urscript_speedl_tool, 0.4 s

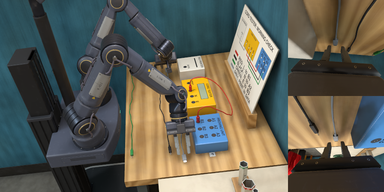R 28 964 865, 3 82 -57, 100 0 5, 30. L -8 965 1494, -3 82 57, -100 0 -5, 31. Camera 1003, -8 61 79, 99 13 0

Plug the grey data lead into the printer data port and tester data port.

speedl(in_tool([0.028, 0.001, 0.041, 0.00, 0.00, 0.00]), a=5) # right
rq_move(186) # right
speedl(in_tool([0.024, -0.001, 0.040, 0.00, 0.00, 0.00]), a=5) # left
rq_move(184) # left
